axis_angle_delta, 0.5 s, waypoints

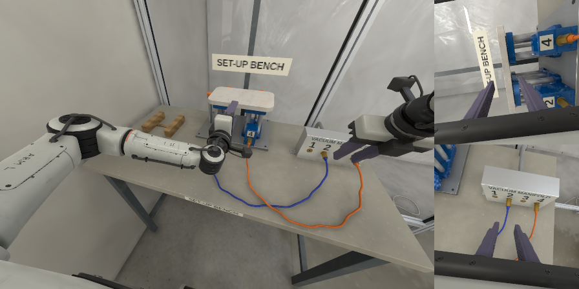R 532 -283 960, 42 -4 -91, -6 -100 2, 36. L 652 76 997, 100 -7 1, 1 0 -100, 58. Camera 152 20 1270, 73 18 -66, 24 -97 0

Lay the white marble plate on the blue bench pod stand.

right position: 0.0 0.0 0.0; rotation: -0.36 -0.92 -0.16 0.2
left position: -2.3 0.0 0.0; rotation: 0.12 -0.47 0.88 0.2
